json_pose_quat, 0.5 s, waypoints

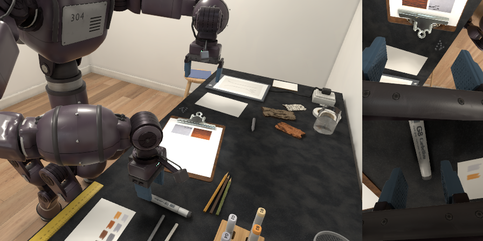R 657 -298 46, 7 1 -100, 1 -100 -1, 49. L 635 65 227, 0 0 -100, -99 -16 0, 94. Camera 897 -666 530, -35 77 -54, 89 44 6
{"right": {"position": [0.657, -0.298, 0.046], "rotation": [0.003, -0.999, -0.003, -0.033], "gripper": 0.049}, "left": {"position": [0.635, 0.065, 0.227], "rotation": [0.000, 0.760, -0.650, 0.000], "gripper": 0.094}}

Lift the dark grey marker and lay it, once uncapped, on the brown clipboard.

{"right": {"position": [0.667, -0.300, 0.013], "rotation": [0.003, -0.999, -0.007, -0.033], "gripper": 0.040}, "left": {"position": [0.634, 0.065, 0.227]}}
